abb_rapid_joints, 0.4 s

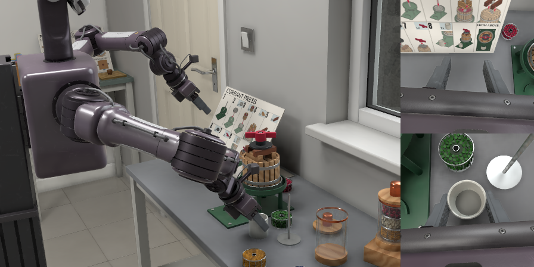R joints 78 55 -108 114 -34 -41 -60, 514 -168 41, 58 10 -81, 17 -98 0, 51. L joints 114 66 -102 128 -74 -20 -29, 514 241 265, 62 1 -79, 3 -100 0, 50. Torso joints 689. Base. Camera -62 -1411 769, 30 90 -32, 94 -34 -5
T_ROB_R: MoveAbsJ [77.9,55.2,-108.0,114.2,-34.4,-40.6,-59.8], vmax, fine, tool0;
T_ROB_R: g_MoveTo 51.2;
T_ROB_L: MoveAbsJ [114.3,65.5,-101.9,127.6,-74.2,-19.7,-28.7], vmax, fine, tool0;
T_ROB_L: g_MoveTo 49.6;
Set_torso [689.4];
Set_base [0.0,0.0,0.0];

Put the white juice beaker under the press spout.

T_ROB_R: MoveAbsJ [80.4,52.9,-106.8,119.2,-40.8,-42.6,-54.7], vmax, fine, tool0;
T_ROB_R: g_MoveTo 41.0;
T_ROB_L: MoveAbsJ [114.1,65.6,-102.1,127.6,-73.9,-20.0,-28.8], vmax, fine, tool0;
Set_torso [691.8];
Set_base [0.0,0.1,0.0];
